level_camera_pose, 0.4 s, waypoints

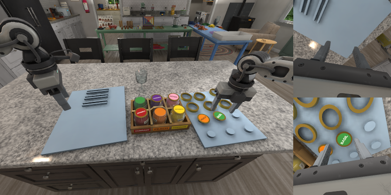R 326 358 326, 0 100 0, 99 0 -16, 65. L -288 271 288, 0 100 0, 52 0 -85, 62. Base. Head 9 42. Camera 425, 0 67 75, 100 0 0
R581589332500600500599500484065 L428568322500600500552500415062 B500500500 E500500

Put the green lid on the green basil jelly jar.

R583590331500600500599500484065 E501500
